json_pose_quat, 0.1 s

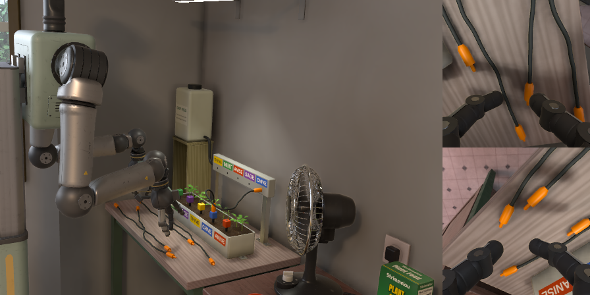R 377 -148 98, 20 -9 -98, 65 76 6, 25, tips 0 -22 145, 23 102 129, 0 20 146, -23 103 129. L 446 262 90, 12 3 -99, -91 40 -10, 25, tips 0 22 145, 23 -103 129, 0 -21 147, -23 -102 129. Base. Camera -318 -1597 751, 51 83 -22, 86 -51 5
{"right": {"position": [0.377, -0.148, 0.098], "rotation": [0.109, 0.348, 0.931, -0.009], "gripper": 0.025, "thumb": [0.000, -0.022, 0.145], "index": [0.023, 0.102, 0.129], "middle": [0.000, 0.020, 0.146], "ring": [-0.023, 0.103, 0.129]}, "left": {"position": [0.446, 0.262, 0.090], "rotation": [0.060, -0.547, 0.835, -0.020], "gripper": 0.025, "thumb": [0.000, 0.022, 0.145], "index": [0.023, -0.103, 0.129], "middle": [0.000, -0.021, 0.147], "ring": [-0.023, -0.102, 0.129]}, "base": [0.000, 0.000, 0.000]}

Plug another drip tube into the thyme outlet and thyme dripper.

{"right": {"position": [0.376, -0.147, 0.076], "rotation": [0.059, 0.395, 0.916, -0.031], "middle": [0.000, 0.021, 0.146]}, "left": {"position": [0.447, 0.284, 0.075], "rotation": [0.033, -0.498, 0.866, 0.016], "ring": [-0.023, -0.102, 0.130]}}
